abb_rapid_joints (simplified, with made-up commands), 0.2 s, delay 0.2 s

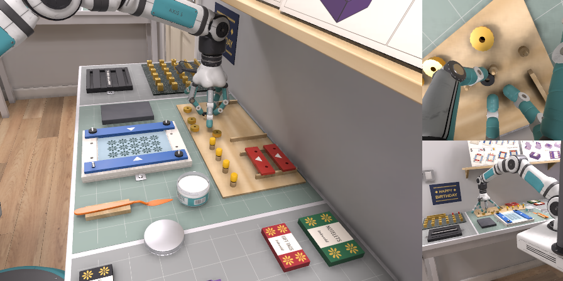R joints -2 48 62 0 70 17, 743 24 17, 0 0 -100, 96 -27 0, 32, tips 0 -24 146, 113 -36 129, 14 19 147, -14 20 146, -112 -37 129. Torso joints 505. Base. Camera 230 -668 462, 51 66 -55, 81 -58 6
MoveAbsJ [-1.9,48.1,62.1,0.2,69.7,17.3], v10, fine, tool0;
g_MoveTo 32.0;
Set_thumb [0.0,-24.0,146.4];
Set_index [113.3,-36.4,128.8];
Set_middle [14.1,19.4,146.6];
Set_ring [-14.1,19.5,146.4];
Set_little [-112.5,-36.9,129.0];
Set_torso [504.9];
Set_base [0.0,0.0,0.0];

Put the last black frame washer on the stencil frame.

MoveAbsJ [-1.9,47.6,62.9,0.2,69.3,17.3], v20, fine, tool0;
g_MoveTo 30.4;
Set_thumb [0.0,-23.0,146.4];
Set_index [112.3,-36.4,128.8];
Set_middle [13.1,18.4,146.6];
Set_ring [-13.1,18.5,146.4];
Set_little [-112.5,-37.1,128.9];
